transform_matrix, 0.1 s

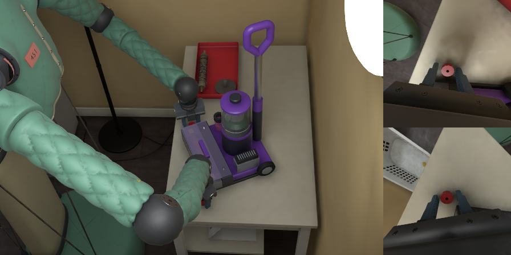R 587 -154 17, 0 0 -100, -66 75 0, 42. L 547 189 17, 0 0 -100, 98 21 0, 42. Base. Camera 692 -1118 1652, -7 62 -78, 100 1 -8
right matrix: -0.748 -0.663 0.003 0.587 -0.663 0.748 0.004 -0.154 -0.005 0.001 -1.000 0.017; gripper: 0.042
left matrix: -0.206 0.978 0.001 0.547 0.978 0.206 -0.003 0.189 -0.003 0.000 -1.000 0.017; gripper: 0.042
base: 0.000 0.000 0.000

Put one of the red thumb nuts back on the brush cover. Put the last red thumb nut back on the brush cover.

right matrix: -0.748 -0.663 0.002 0.587 -0.663 0.748 0.004 -0.154 -0.004 0.002 -1.000 0.018; gripper: 0.002
left matrix: -0.206 0.979 0.001 0.548 0.979 0.206 -0.003 0.189 -0.003 0.001 -1.000 0.017; gripper: 0.002
